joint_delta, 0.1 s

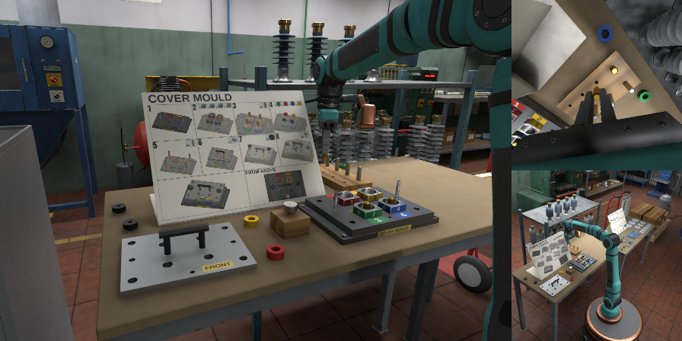R joints 27 10 93 0 77 109, 680 -309 95, 0 0 -100, 71 -71 0, 13. Base. Camera 81 434 315, 75 -60 -30, -62 -78 1

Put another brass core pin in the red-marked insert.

R507486471500544493488
